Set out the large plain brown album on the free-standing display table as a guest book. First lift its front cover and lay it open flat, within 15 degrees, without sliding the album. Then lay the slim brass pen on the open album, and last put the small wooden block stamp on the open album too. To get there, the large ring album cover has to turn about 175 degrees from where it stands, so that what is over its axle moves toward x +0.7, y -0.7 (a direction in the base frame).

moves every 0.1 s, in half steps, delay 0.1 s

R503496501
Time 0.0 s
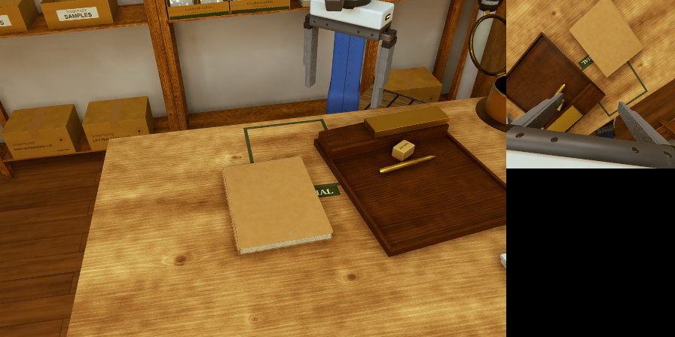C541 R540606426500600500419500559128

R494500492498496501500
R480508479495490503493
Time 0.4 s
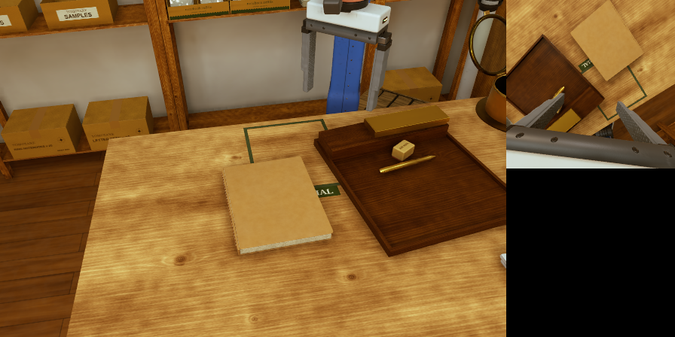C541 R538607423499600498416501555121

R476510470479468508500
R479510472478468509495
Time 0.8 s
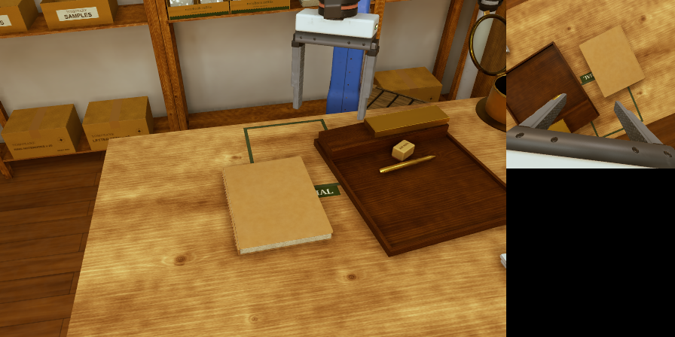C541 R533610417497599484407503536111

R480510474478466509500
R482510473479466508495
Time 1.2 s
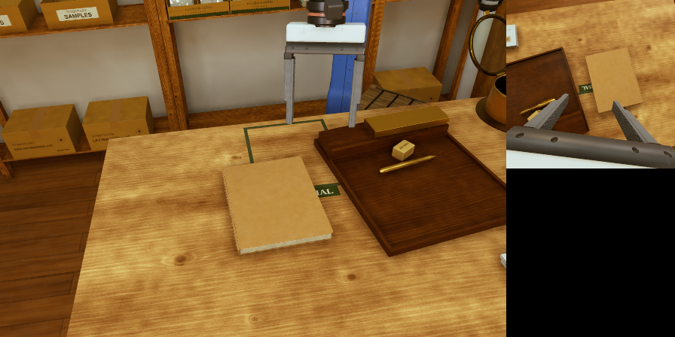C541 R529613411498595469401502513102

R484514477478468509500
R486514476478468509495
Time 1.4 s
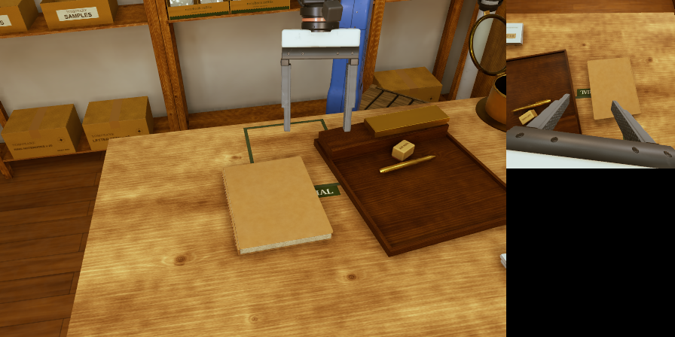C541 R527615408499593462400500502097

R487514478478468509500
R488516477479468508500
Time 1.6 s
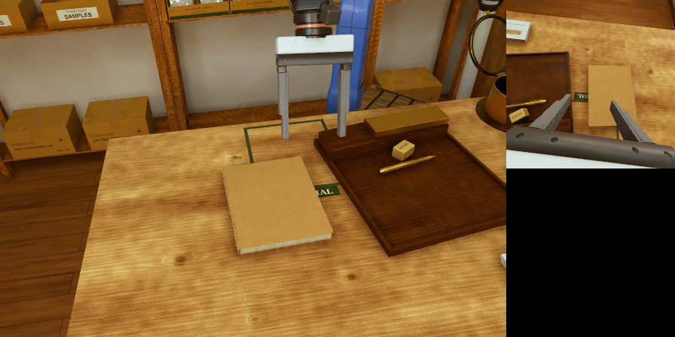C541 R525616406501589455401497490092

R489518479479466508500
R490518480479466508500
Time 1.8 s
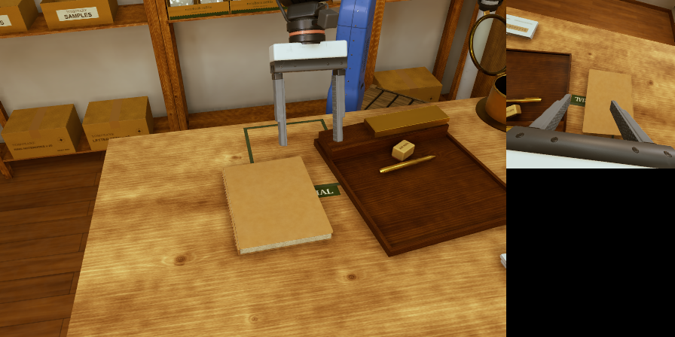C541 R524619403504586449402493480092

R491520482479468508500
R490528480479468508500
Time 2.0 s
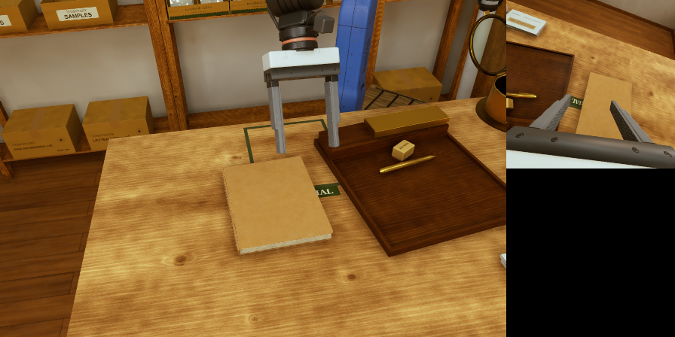C541 R522621401510582443407488466092

R490534480483474506500
R490538485488482504500
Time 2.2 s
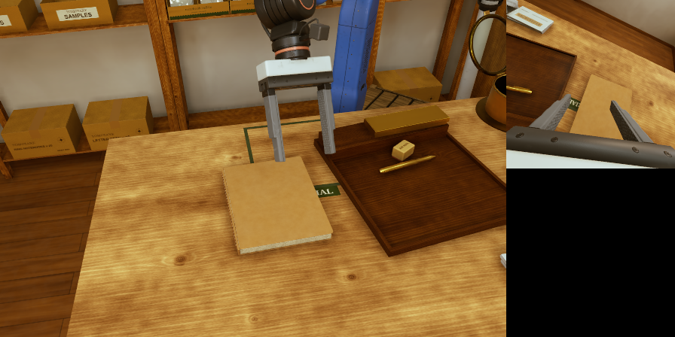C541 R522624399513579440410484459092

R494530492495492503500
R498514496
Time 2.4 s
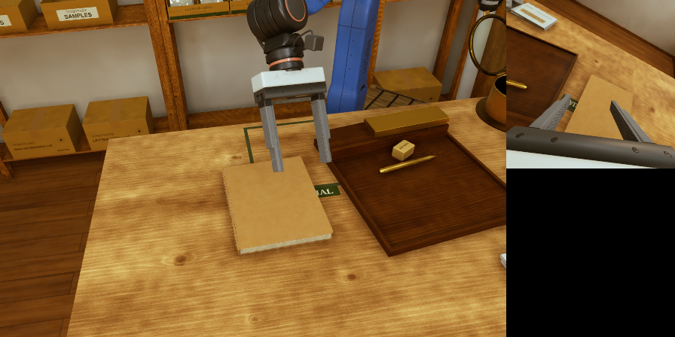C541 R520629398516577438412482455092

R502498499498500501500
hold
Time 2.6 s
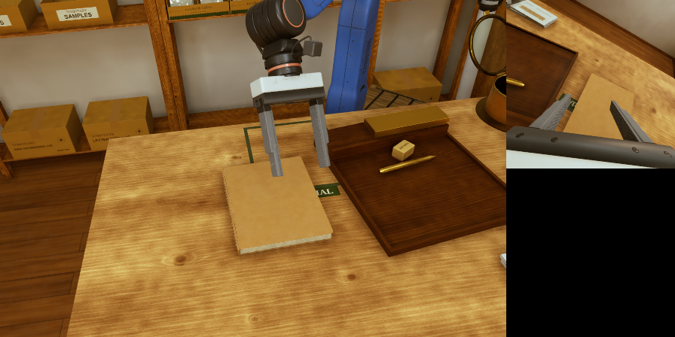C541 R520629397515577438413481455092

hold
hold
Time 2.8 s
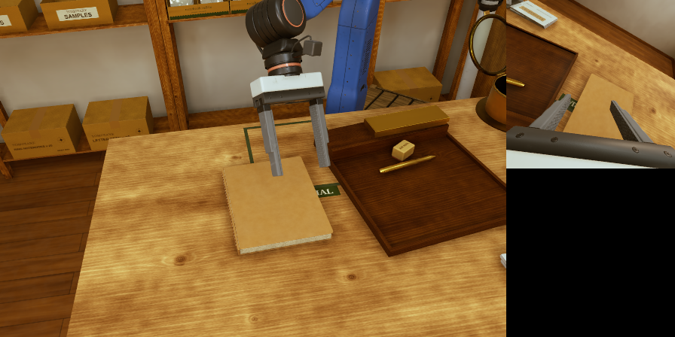C541 R520629397516576437413481455092

hold
R503496501
R505494502
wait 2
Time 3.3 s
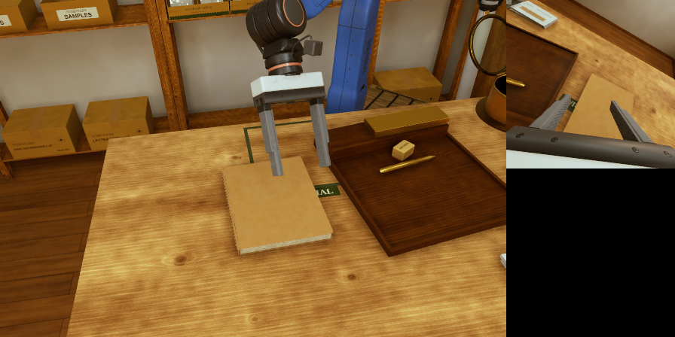C541 R521629398516576437413481455092

hold
R497524490500498500500
R492550479
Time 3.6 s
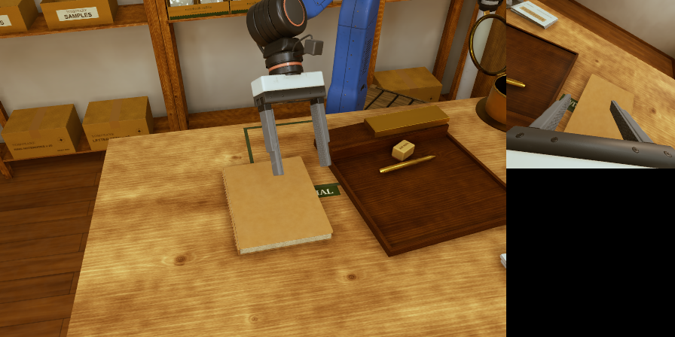C541 R521629398516576437413481455092

R489560474
R492542479
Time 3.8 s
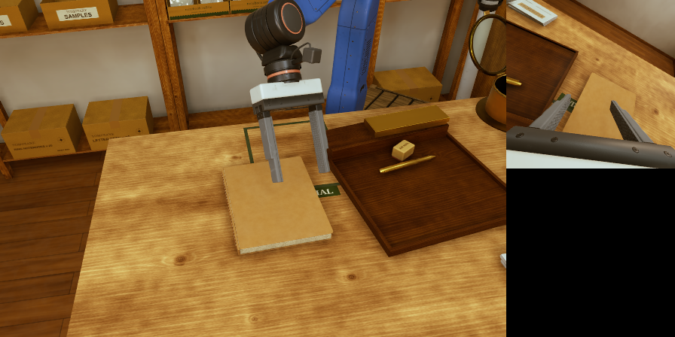C541 R520634396516577438413481455092

R493524486
R494510492
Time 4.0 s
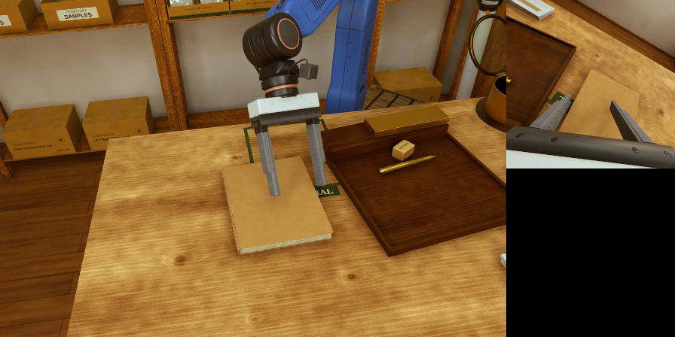C541 R519639393516576438413481455092

R496500496
R496494497
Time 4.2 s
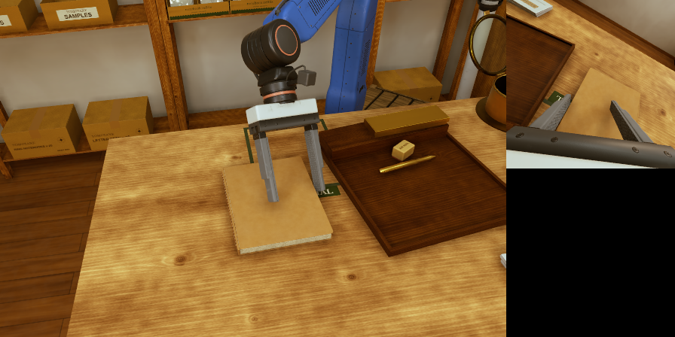C541 R518641392516576438413481454092

R496476500
R496456500499500503500
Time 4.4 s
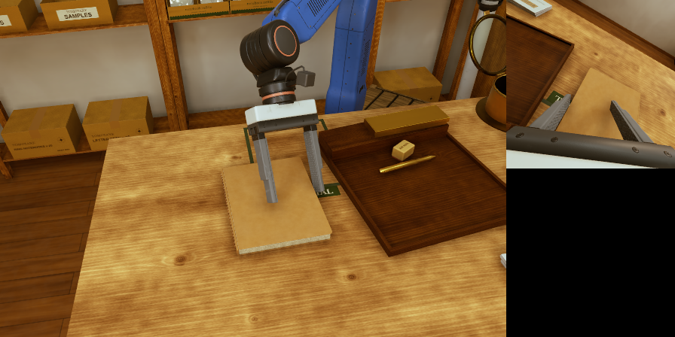C541 R517640392516576438413481455092

R496438500497500517500
R493426499494500532500
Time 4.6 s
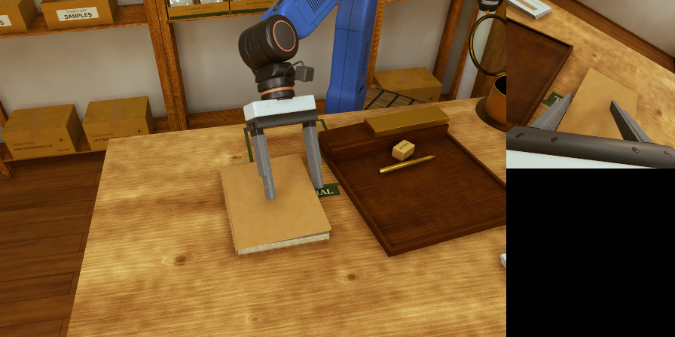C541 R517635392515577437413480455092

R490418498491500540500
R486416498491500540500
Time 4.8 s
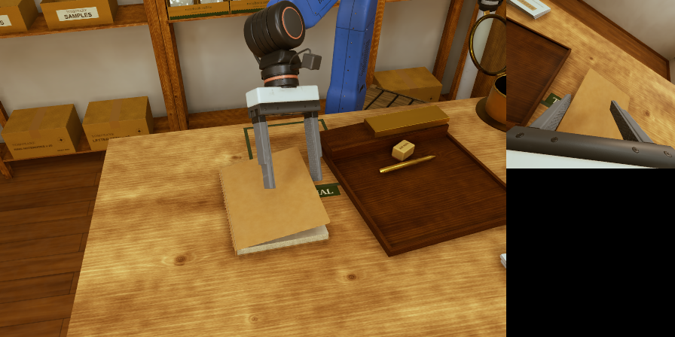C541 R516628392506576436416468455092

R480416496493500539500
R471416496493502535500
